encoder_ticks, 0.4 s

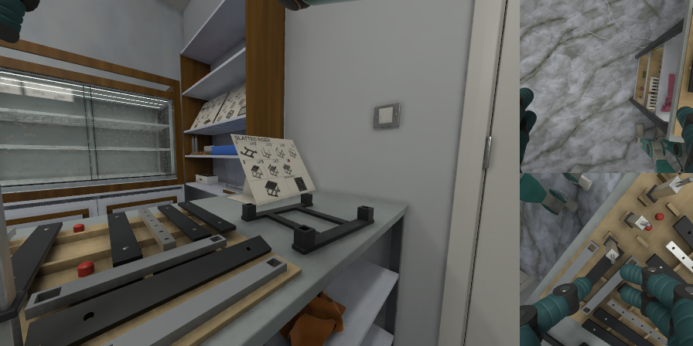R joints 132 50 -73 107 121 -95 49, 368 -28 264, 1 -1 -100, 78 63 0, 25, tips 0 -22 145, 12 20 147, -12 20 147. L joints 147 23 105 74 67 95 -155, 510 464 355, 26 0 -97, -1 -100 0, 126, tips 0 75 145, 12 -74 147, -12 -74 147. Torso joints 441. Base. Head -46 6. Camera 168 -66 183, 69 -71 -10, -72 -70 0
3548,2621,1218,3260,3421,963,2604,25,0,-22,145,12,20,147,-12,20,147,3726,2304,3245,2888,2808,3126,284,126,0,75,145,12,-74,147,-12,-74,147,441,0,0,2048,1526,2113

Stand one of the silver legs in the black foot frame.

3508,2614,1203,3295,3378,1000,2613,26,0,-22,145,12,21,147,-12,21,147,3726,2304,3245,2887,2808,3126,284,126,0,75,145,12,-74,147,-12,-74,147,441,0,0,2048,1526,2115
